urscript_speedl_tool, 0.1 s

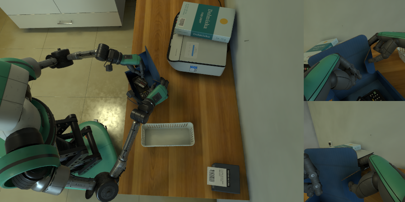R -40 905 483, -3 60 80, 88 -37 31, 17, tips 14 32 123, 24 66 125, 6 62 124, -10 42 61, -22 40 55. L -120 903 531, 33 90 -28, -93 26 -27, 0, tips 17 -54 119, 25 -46 124, 5 -38 118, -10 -43 55, -22 -42 50. Base. Camera 1078, -7 92 39, 100 8 0

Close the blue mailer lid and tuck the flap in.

speedl(in_tool([0.000, 0.000, 0.000, 0.00, 0.00, 0.00]), a=5) # right
rq_move(255) # right
set_thumb([-0.004, 0.013, -0.003]) # right
set_index([-0.005, -0.011, -0.001]) # right
set_middle([0.000, -0.011, -0.002]) # right
set_ring([0.000, 0.000, 0.000]) # right
set_little([0.000, 0.000, 0.000]) # right
speedl(in_tool([0.123, -0.112, -0.143, 0.34, 0.02, 0.26]), a=5) # left
rq_move(255) # left
set_thumb([-0.007, 0.091, 0.041]) # left
set_index([0.020, -0.049, 0.017]) # left
set_middle([0.001, -0.045, 0.020]) # left
set_ring([0.000, 0.000, 0.000]) # left
set_little([0.000, 0.000, 0.000]) # left
set_base([0.000, 0.000, 0.00])
